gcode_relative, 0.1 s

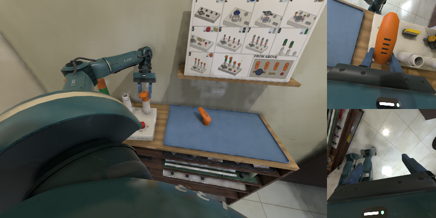R 282 -361 257, 0 0 -100, 0 -100 0, 110. L 344 518 172, -31 -31 -90, -71 70 0, 42. Base. Head 49 41. Camera 84 64 529, 49 57 -66, 76 -65 0

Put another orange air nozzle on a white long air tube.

T2 G91 G1 X0.0 Y0.0 Z0.0 A0.0 B0.0 C0.0 S53.3
